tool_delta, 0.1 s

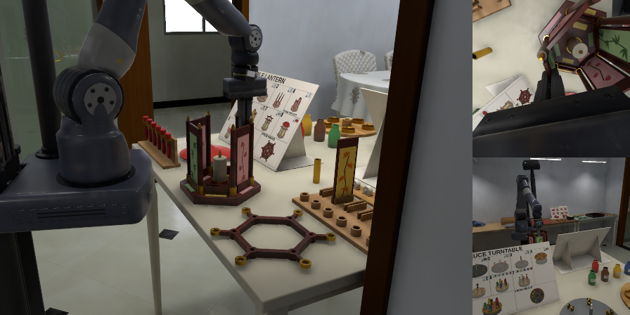R 25 291 1129, 0 100 1, -90 1 -43, 5. Base. Camera 483, 0 33 94, 100 -1 0

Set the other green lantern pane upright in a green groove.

R501500503500500500495 B500500500
